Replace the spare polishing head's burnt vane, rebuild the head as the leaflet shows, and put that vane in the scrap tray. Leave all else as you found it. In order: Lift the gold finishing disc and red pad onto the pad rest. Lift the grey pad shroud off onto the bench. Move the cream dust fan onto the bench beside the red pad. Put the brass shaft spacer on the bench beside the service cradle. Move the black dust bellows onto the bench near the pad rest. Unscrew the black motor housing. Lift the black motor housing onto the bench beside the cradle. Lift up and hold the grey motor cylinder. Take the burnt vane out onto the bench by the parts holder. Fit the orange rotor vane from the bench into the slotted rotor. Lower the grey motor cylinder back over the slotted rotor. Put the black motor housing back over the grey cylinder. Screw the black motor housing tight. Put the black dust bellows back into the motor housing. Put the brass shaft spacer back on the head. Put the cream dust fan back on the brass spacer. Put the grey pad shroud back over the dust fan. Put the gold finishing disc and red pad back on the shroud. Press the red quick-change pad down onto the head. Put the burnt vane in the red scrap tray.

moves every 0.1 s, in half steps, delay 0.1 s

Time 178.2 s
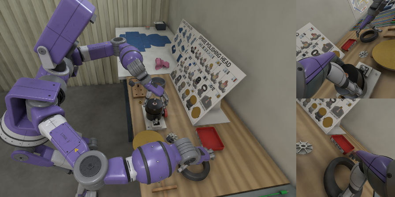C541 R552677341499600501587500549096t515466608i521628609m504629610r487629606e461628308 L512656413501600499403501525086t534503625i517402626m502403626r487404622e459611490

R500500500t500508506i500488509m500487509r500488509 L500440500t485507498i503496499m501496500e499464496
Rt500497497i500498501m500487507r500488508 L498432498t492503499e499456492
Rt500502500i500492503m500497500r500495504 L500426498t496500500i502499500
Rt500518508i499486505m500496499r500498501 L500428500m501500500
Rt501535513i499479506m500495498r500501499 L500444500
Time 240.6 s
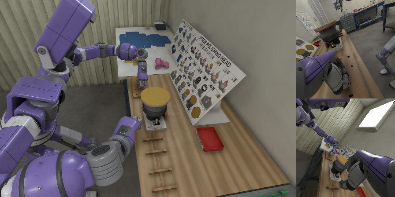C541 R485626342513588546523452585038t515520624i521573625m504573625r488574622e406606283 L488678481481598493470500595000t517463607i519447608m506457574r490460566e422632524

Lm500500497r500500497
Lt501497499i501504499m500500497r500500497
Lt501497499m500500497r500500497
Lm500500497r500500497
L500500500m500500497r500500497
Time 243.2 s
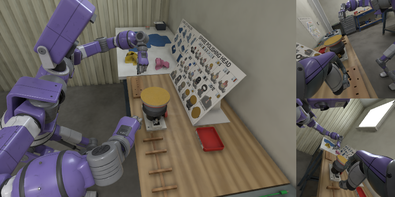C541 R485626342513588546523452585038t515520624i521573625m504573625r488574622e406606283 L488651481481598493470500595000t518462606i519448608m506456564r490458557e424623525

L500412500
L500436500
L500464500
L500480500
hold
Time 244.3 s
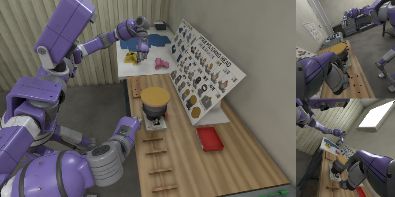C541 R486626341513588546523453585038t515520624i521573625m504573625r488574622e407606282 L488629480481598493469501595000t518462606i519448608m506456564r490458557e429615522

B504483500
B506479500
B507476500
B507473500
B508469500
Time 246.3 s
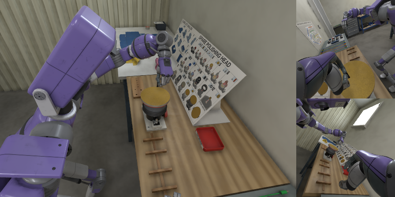C541 R514626279513588546523452585038t515520624i521573625m504573625r488574622e434606221 L516629418481598493470500595000t517462606i519448608m506456564r490458557e457615461

B505480500
B504484500
B503489500
B502493500
hold
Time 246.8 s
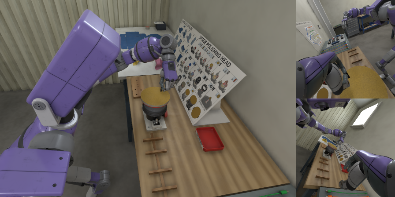C541 R518626271513588546523452585038t515520624i521573625m504573625r488574622e438606212 L520629410481598493469500595000t517462606i519448608m506456564r490458557e461615452

hold
hold
L513506494504492497500
L528514485511484493500
L541520475518478488500
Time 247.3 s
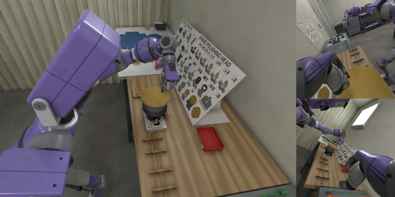C541 R518626271513588546523452585038t515520624i521573625m504573625r488574622e439606211 L521630409482598494468500595000t517462606i519448608m506456564r490458557e461615451

L550526472520472486500
L552528470522470485500
L554530468522470485500
L554528468522470485500
L554530468522468485500
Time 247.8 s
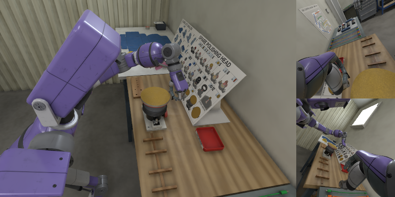C541 R518626270513588546523453585038t515520624i521573625m504573625r488574622e439606211 L535637402493599510444488582000t517462606i519448608m506456564r490458557e466615448

L554530470522468483500
L554532468522468483500
L554532468522470485500
L556532469524470485500e543492459
L556532471524470485500
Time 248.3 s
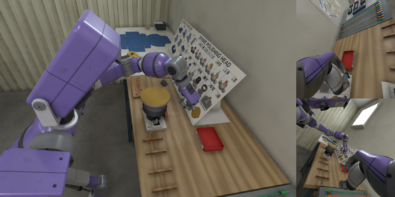C541 R518626270513588546523453585038t515520624i521573625m504573625r488574622e439606211 L549645395501596529422483560000t517462606i519448608m506456564r490458557e474615441

L556534469524468483500
L554536470522468483500
L554536470522470483500
L554538470524470485500
L554538470524468485500
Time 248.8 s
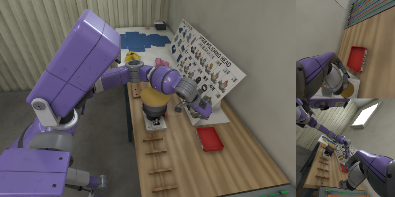C541 R518626270513588546523453585038t515520624i521573625m504573625r488574622e439606211 L563653388503588548407485533000t517462606i519448608m506456564r490458557e486615428

L554540470524468485500
L552544472522468485500
L550548472524470485500
L547546476524470485500
L535540480520476486500
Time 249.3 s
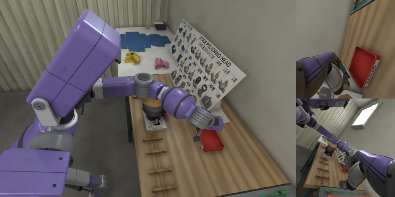C541 R518626270513588546523453585038t515520624i521573625m504573625r488574622e439606211 L576663381498576565400494504000t517462606i519448608m506456564r490458557e496619404

L520532488513482490500
L509520495
L504512499504496497500
hold
hold
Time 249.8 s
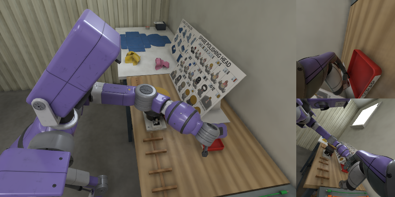C541 R518626270513588546523453585038t515520624i521573625m504573625r488574622e439606211 L580669380494571571400500492000t517462606i519448608m506456564r490458557e498624388

hold
L500518500
L500534500
L500540500
L500532500
L500528498
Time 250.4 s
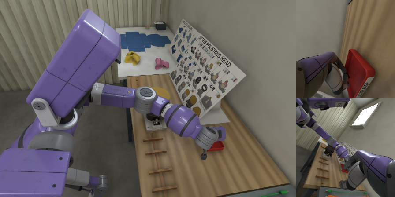C541 R518626270513588546523452585038t515520624i521573625m504573625r488574622e438606211 L580674379495571571400500492000t517462606i519448608m506456564r490458557e498627387

L500522496i500503498
L500512496t500499500i500501500
Lt500501500i500499500
Lt500502500i500499500
Lt500502500i500498500
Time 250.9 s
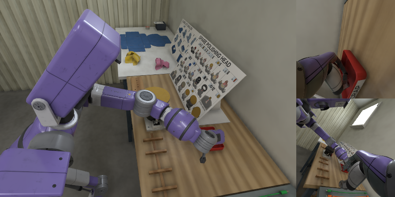C541 R518626270513588546523452585038t515520624i521573625m504573625r488574622e438606211 L580678379495571571400500492000t517463606i519448608m506456564r490458557e498629385

Lt500503500i499498500
Lt500506502i499493500m500500502r500500501
Lt500504500i499493499m500502504r500501505
Lt500501500m500502505r500502506
Lm500502504r500501506
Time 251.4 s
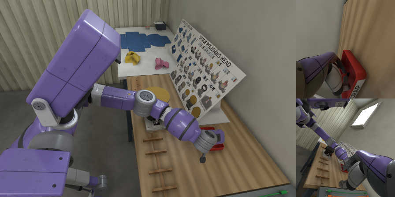C541 R518626270513588546523452585038t515520624i521573625m504573625r488574622e438606211 L580678379495571571400500492005t517469607i518441608m506456566r490458559e498629385

Li500499500m500501504r500501504
Lm500500502
Lm500500502
Lm500499502r500500501
hold
L500496500
L500476500m500499502e503480506
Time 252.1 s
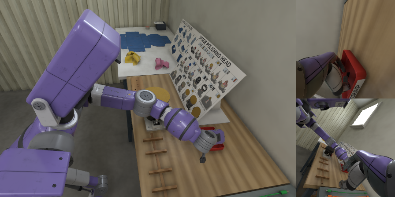C541 R518626270513588546523452585038t515520624i521573625m504573625r488574622e438606211 L580678379495571571400500492004t517467606i518439607m506458572r490460566e498629385

L500450500e507466511
L496426500
L488416499498500502500
L468412496492500501500
L448414494484500500500
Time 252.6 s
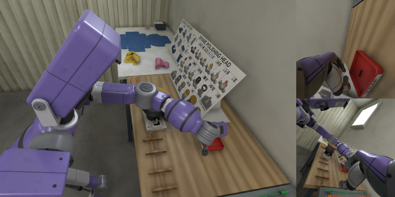C541 R518626270513588546523452585038t515520624i521573625m504573625r488574622e439606211 L579663378495571570400500492005t517467606i518439608m506457574r490460566e499621389

L430418493480498498500e489456575
L420420492478498499500
L419424490478498499500
L419424488478498499500e481468552
L419424488478498499500e478450548
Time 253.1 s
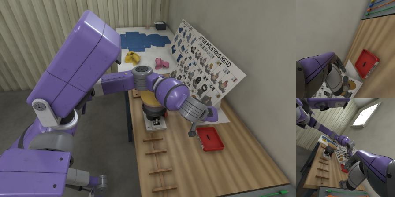C541 R518626270513588546523452585038t515520624i521573625m504573625r488574622e439606211 L560642376497583556400501492005t517467606i518439608m506457574r490460566e495611407

Re500500500 L421426488480500502500e473428543
L436444492484500502500e474434533
L456460495488498501500e477448523
L476478497492498501500e484464512
L488488499e492476503
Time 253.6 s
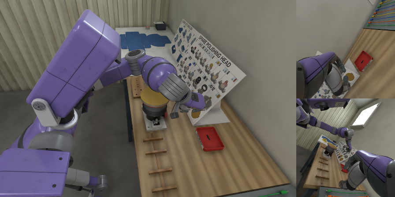C541 R518626270513588546523452585038t515520624i521573625m504573625r488574622e439606211 L545629373498590544400501493005t517467606i518439608m506457574r490460566e489597417

L496494498498500502500e496488501
L498500498
hold
hold
hold
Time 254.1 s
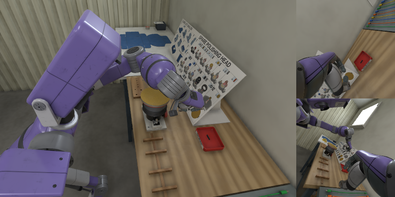C541 R518626270513588546523452585038t515520624i521573625m504573625r488574622e439606211 L543627373497591542400500492005t517467606i518439608m506457574r490460566e488594418

hold
hold
hold
hold
hold
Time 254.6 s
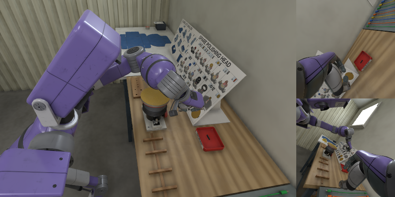C541 R518626270513588546523452585038t515520624i521573625m504573625r488574622e439606211 L543627373497591542400500492005t517467606i518439608m506457574r490460566e488594418

done
